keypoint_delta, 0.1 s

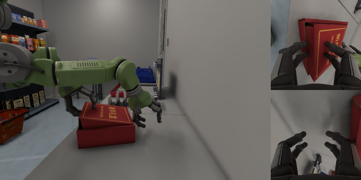R 67 263 578, 44 85 27, -90 41 16, 53, tips 18 -34 147, 18 35 146, -18 34 147, -18 -34 147. L -209 224 597, 50 86 10, 84 -51 17, 46, tips 19 32 146, 18 -30 146, -18 -31 146, -18 32 147. Base. Camera 1083, 0 23 97, 100 -1 0

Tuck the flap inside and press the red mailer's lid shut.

R500500500504497499496501501t500500500i500501501m500500499r500500500 L501508501485511495501496499t500494499i500507499m500507499r500492499 B500500500
